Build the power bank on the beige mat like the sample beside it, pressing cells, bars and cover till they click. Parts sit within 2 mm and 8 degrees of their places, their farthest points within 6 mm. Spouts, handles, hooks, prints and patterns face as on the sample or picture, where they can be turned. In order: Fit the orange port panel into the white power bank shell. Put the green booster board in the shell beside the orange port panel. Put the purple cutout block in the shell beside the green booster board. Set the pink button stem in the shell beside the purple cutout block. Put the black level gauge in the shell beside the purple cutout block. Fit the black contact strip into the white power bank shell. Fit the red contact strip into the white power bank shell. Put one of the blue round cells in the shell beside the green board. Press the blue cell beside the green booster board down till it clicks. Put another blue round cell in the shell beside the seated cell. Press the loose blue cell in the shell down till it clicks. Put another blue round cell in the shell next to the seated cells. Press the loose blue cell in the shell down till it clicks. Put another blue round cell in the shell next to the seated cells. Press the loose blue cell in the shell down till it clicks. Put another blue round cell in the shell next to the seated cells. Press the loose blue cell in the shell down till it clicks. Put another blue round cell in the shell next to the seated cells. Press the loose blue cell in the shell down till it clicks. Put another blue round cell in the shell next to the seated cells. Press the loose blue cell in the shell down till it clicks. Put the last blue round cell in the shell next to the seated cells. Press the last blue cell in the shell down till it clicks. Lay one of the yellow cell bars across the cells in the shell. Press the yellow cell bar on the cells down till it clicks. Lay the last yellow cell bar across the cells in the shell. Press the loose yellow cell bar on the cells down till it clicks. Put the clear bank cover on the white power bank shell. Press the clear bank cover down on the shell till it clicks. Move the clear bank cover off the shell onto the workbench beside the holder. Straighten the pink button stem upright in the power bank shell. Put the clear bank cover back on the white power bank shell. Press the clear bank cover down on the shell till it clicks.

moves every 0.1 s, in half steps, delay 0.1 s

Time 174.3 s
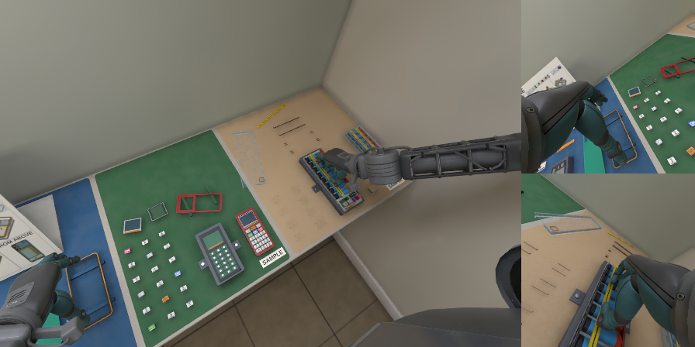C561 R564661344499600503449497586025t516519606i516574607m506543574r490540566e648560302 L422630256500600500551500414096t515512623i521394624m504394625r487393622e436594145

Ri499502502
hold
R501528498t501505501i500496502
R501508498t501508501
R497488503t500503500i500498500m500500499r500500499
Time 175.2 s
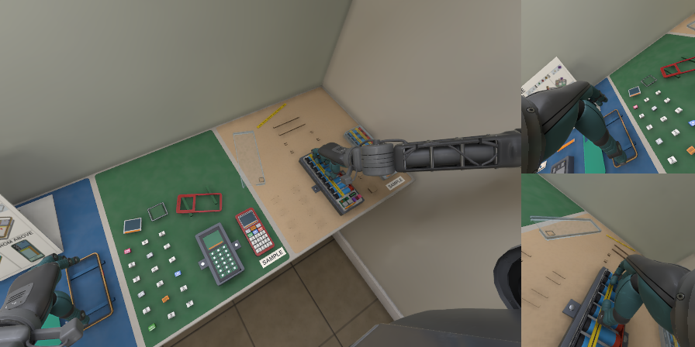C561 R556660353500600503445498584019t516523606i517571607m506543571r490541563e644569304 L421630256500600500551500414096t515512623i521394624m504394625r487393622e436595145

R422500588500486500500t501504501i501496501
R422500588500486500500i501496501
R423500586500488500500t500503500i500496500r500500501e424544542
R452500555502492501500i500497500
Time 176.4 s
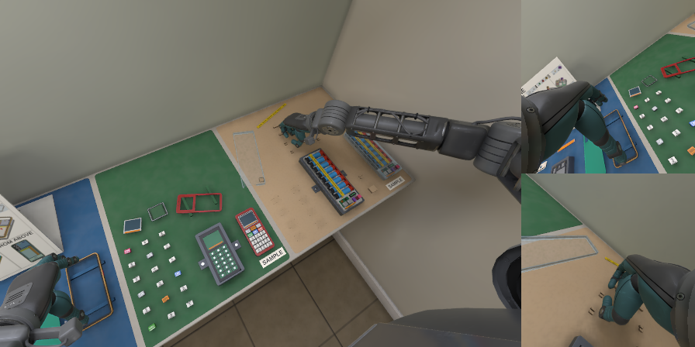C561 R535659377500600502434498575008t518530606i518563607m506543574r490540566e626583314 L421630256500600500551500414096t515512623i521394624m504394625r487393622e436595145

R407502606498484499500
R402498608500484500500
R423504586501486498500
R453522557501490498500
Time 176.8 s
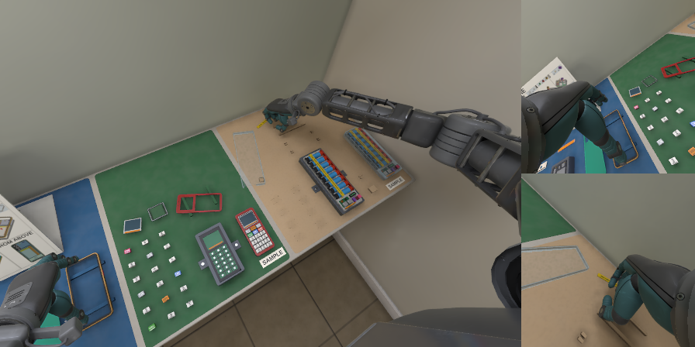C561 R518659396500600501427499568009t517530606i518564607m506543574r490540566e600587324 L421630256500600500551500414096t515512623i521394624m504394625r487393622e436595145

R472530534500494500500
R488522515
hold
hold
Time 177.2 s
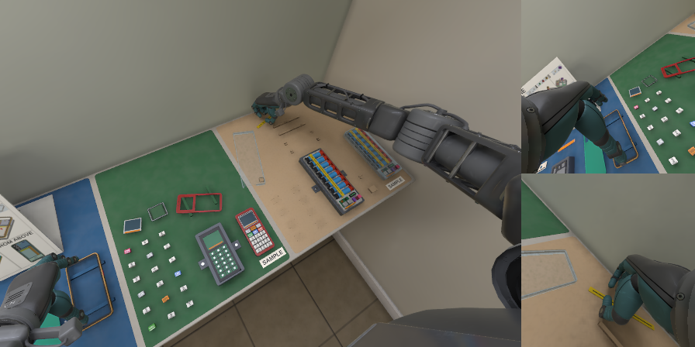C561 R513664402500600500424500565009t517530606i518564607m506543574r490540566e591588325 L421630256500600500551500414096t515512623i521394624m504394625r487393622e436595145

hold
R500512500
R499524502503500499500
R500528500
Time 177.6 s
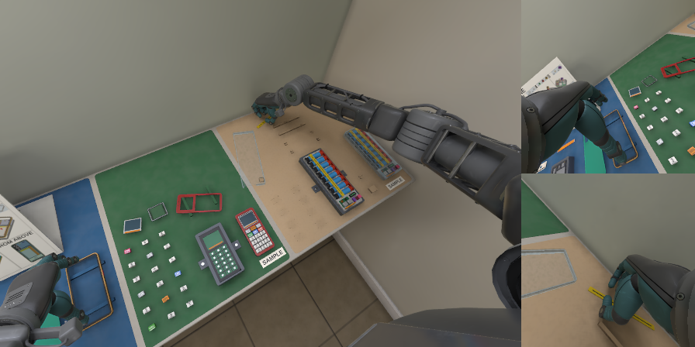C561 R513665403500600500424500565009t517530606i518564607m506543574r490540566e590589324 L421630256500600500551500414096t515512623i521394624m504394625r487393622e436595145

R500522500
R500512500
R500504500
hold
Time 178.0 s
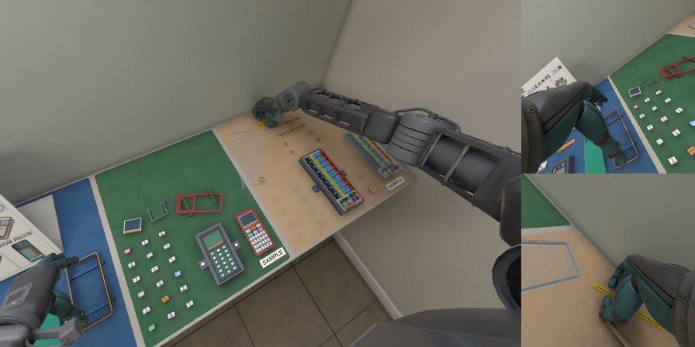C561 R513669403500600501424499565008t517530606i518564607m506543574r490540566e588590324 L421630256500600500551500414096t515512623i521394624m504394625r487393622e436595145

hold
Rt500505501i500496501
hold
Rt500504500
Rt500502500i500495500
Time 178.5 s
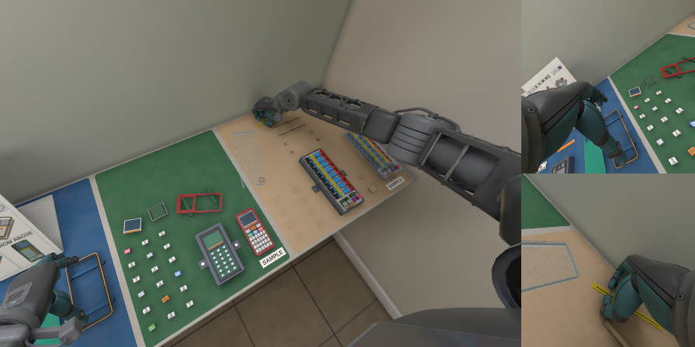C561 R513669403500600501424499565002t517535607i518561608m506543574r490540566e588590324 L421630256500600500551500414096t515512623i521394624m504394625r487393622e436595145

hold
Rt500497500i500495500
Rt500496500i500495500
hold
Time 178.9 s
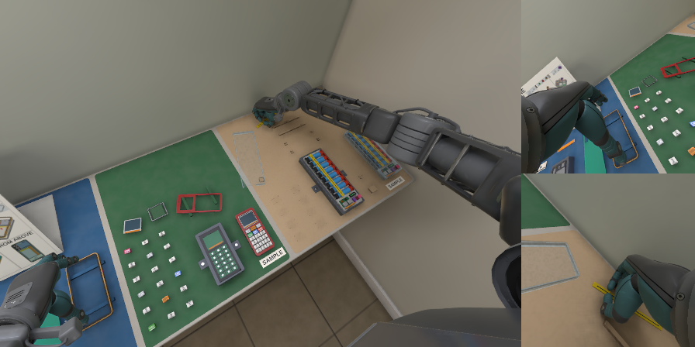C561 R513669403500600501424499565002t517532607i519556608m506543574r490540566e588590324 L421630256500600500551500414096t515512623i521394624m504394625r487393622e436595145

Ri500495500
Rt500501499i500499499
Rt501504498i501497498m500500498r500500498
Rm500500497r500500497
Rm500500497
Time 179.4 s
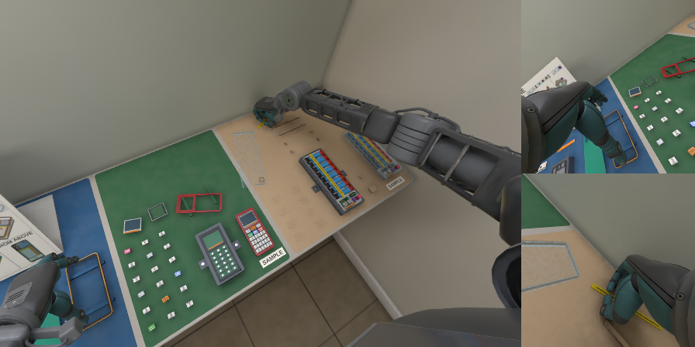C561 R513669403500600501424499565001t518533606i519554607m506543573r490540565e588590324 L421630256500600500551500414096t515512623i521394624m504394625r487393622e436595145

Rm500500497r500500497
Rt500502499m500500497r500500497
Rm500500497
Rm500500497r500501498
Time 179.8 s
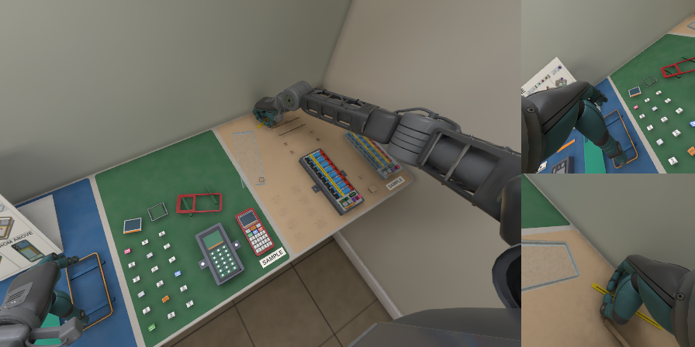C561 R513669403500600501424499565000t518534606i519555607m506543569r490540561e588590324 L421630256500600500551500414096t515512623i521394624m504394625r487393622e436595145

hold
hold
R500494500
R501480498500502500500
R505458491498520499500e536498496
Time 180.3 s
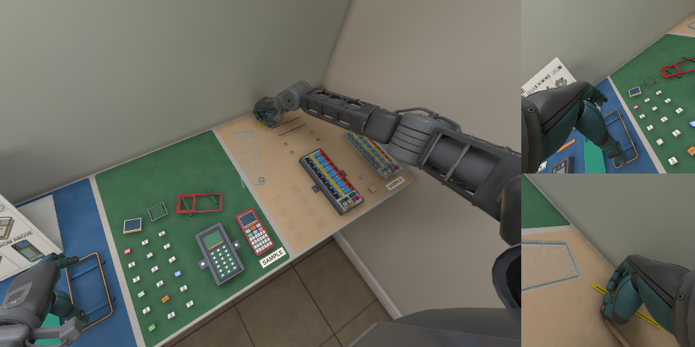C561 R513668403501600501424500565000t518534606i519555608m506543567r490541560e590590324 L421630256500600500551500414096t515512623i521394624m504394625r487393622e436595145

R514442484498542499500e553502490
R535446468500558500500
R554458452500566500500
R567476442500568500500
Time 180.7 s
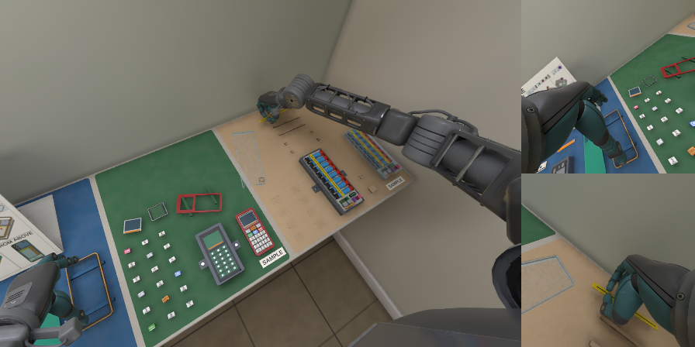C561 R519657398501600501449500586000t518534606i519555608m506543567r490541560e603591320 L421630256500600500551500414096t515512623i521394624m504394625r487393622e436595145

R570488439500570500500
R571496437500570500500
R572500437500570500500
R572502437498570499500e531510475
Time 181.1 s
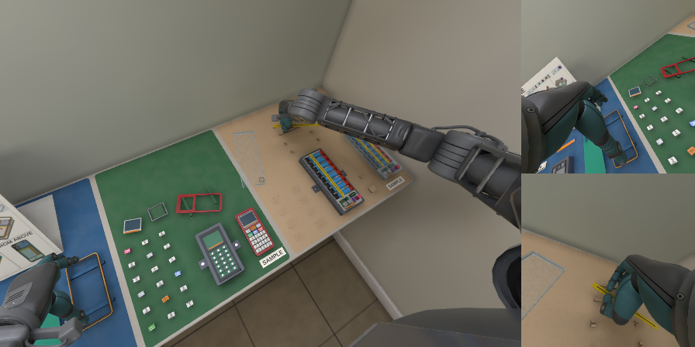C561 R536654383500600501505499600000t518534606i519555608m506543567r490541560e615594313 L421630256500600500551500414096t515512623i521394624m504394625r487393622e436595145

R572502437498572499500e524508477
R572502437498572499500e520512475
R573504436498570499500e519508477
R573504436497568497500e518506481
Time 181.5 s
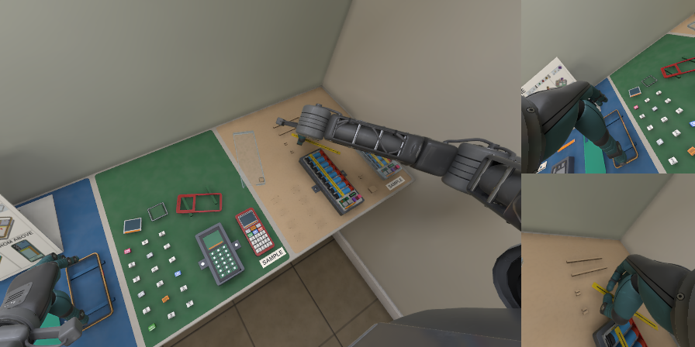C561 R549654371500600501548499588000t518534606i519555608m506543567r490541560e620595308 L421630256500600500551500414096t515512623i521394624m504394625r487393622e436595145

R569502440497568497500e516508480
R554514452498558499500
R537526465498544499500
R520522480496528499500
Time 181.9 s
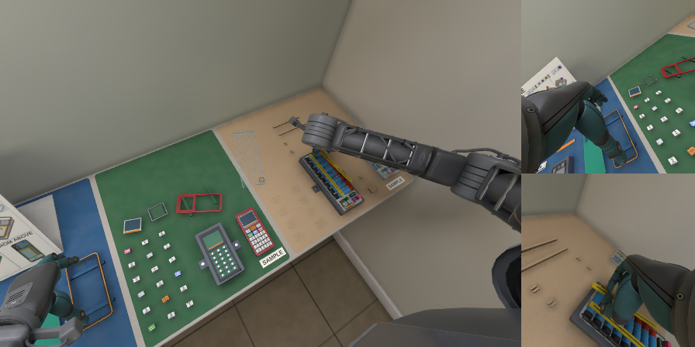C561 R562656360500600501581499558000t518534606i519555608m506543567r490541560e622598303 L421630256500600500551500414096t515512623i521394624m504394625r487393622e436595145

R507510494
hold
hold
hold
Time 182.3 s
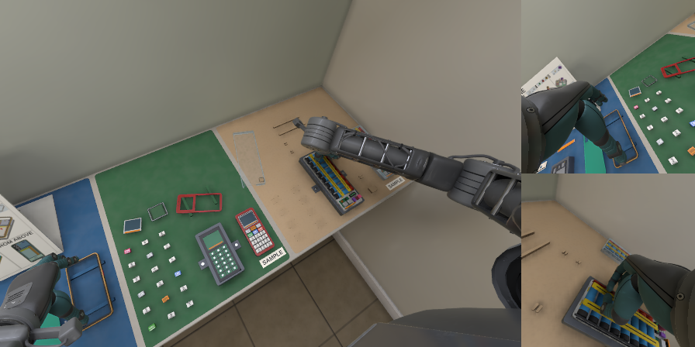C561 R564658358501600500586500551000t518534606i519555608m506543567r490541560e622599303 L421630256500600500551500414096t515512623i521394624m504394625r487393622e436595145

hold
hold
R498500499
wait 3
R502500501497500497500
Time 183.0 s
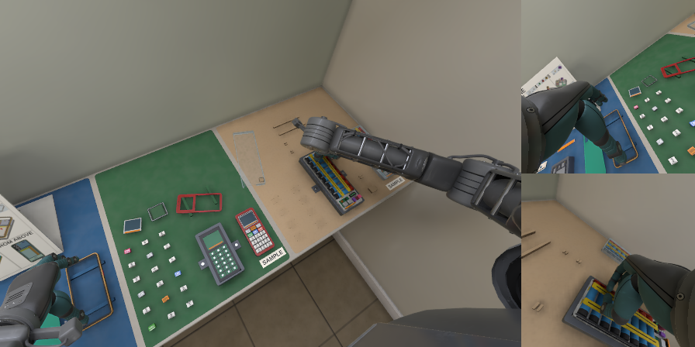C561 R563658358501600500586500551000t518534606i519555608m506543567r490541560e621599303 L421630256500600500551500414096t515512623i521394624m504394625r487393622e436595145

R502500501495500496500
R502500501
R500500500498500499500
hold
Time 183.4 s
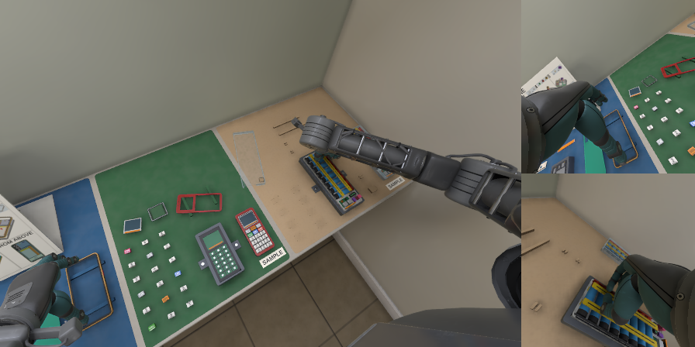C561 R564658358503600497586499551000t518534606i519555608m506543567r490541560e621599303 L421630256500600500551500414096t515512623i521394624m504394625r487393622e436595145

hold
R500500500
R501504498500502500500
R501506498
